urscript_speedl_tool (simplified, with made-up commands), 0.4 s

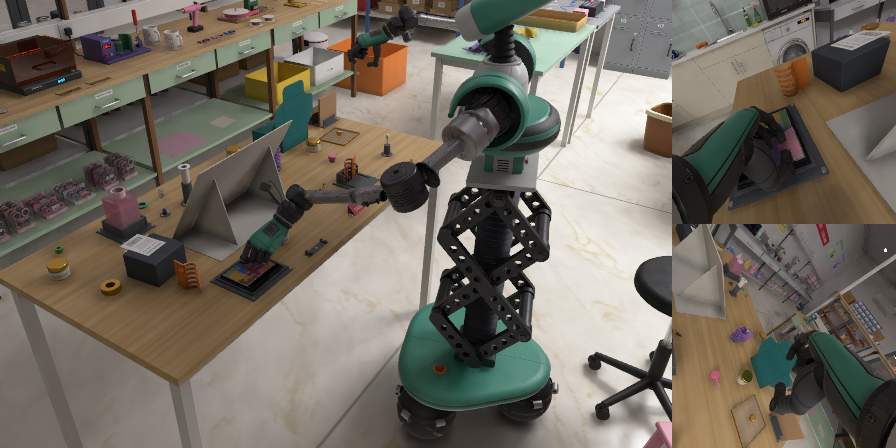R 80 664 2066, -30 94 14, -94 -27 -19, 24, tips 16 20 106, 17 74 108, 6 43 74, -10 40 66, -22 39 60. L -236 986 1378, -36 93 8, 52 13 85, 5, tips 18 -33 106, 19 -59 109, 7 -45 63, -10 -42 56, -22 -42 51. Base. Camera 1004, 0 53 85, 100 0 0

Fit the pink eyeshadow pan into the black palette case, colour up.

right: speedl(in_tool([0.000, 0.000, 0.000, 0.00, 0.00, 0.00]), a=5)
right: rq_move(190)
right: set_thumb([0.000, 0.000, 0.000])
right: set_index([0.000, 0.000, 0.000])
right: set_middle([0.000, 0.000, 0.000])
right: set_ring([0.000, 0.000, 0.000])
right: set_little([0.000, 0.000, 0.000])
left: speedl(in_tool([-0.004, 0.002, -0.002, -0.14, -0.12, -0.01]), a=5)
left: rq_move(255)
left: set_thumb([0.000, 0.000, 0.000])
left: set_index([0.000, 0.000, 0.000])
left: set_middle([0.000, 0.000, 0.000])
left: set_ring([0.000, 0.000, 0.000])
left: set_little([0.000, 0.000, 0.000])
set_base([0.000, 0.000, 0.000])
